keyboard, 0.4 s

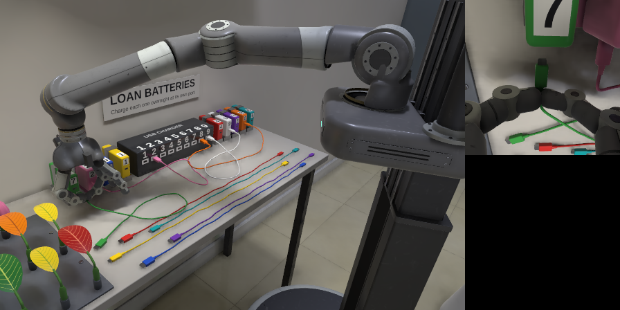R -342 559 781, 7 100 0, 67 -4 74, 0, tips 0 -12 159, 30 96 176, 0 7 162, -30 95 176. Base. Camera 608, 4 46 89, 100 -8 0

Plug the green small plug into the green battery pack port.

> a12 f2 w13 ring 0 -1 0
